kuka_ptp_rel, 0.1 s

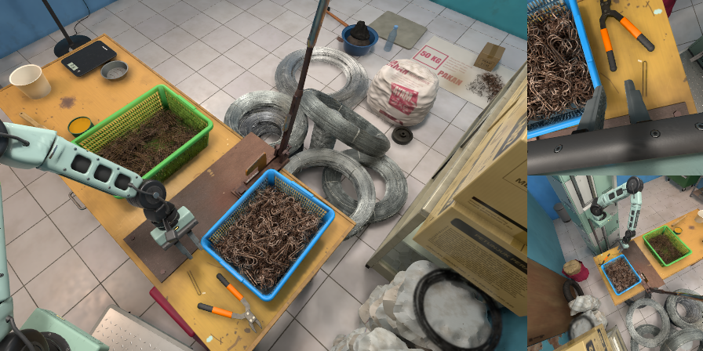R joints -39 56 -42 124 10 25 -72, 582 -208 138, -17 -52 -84, -94 35 -3, 26. Torso joints 763. Camera 432 -508 996, 46 23 -86, 43 -90 -1

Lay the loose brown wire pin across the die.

PTP_REL {A1 1.58, A2 1.68, A3 2.61, A4 -0.03, A5 1.76, A6 -0.94, A7 1.18}
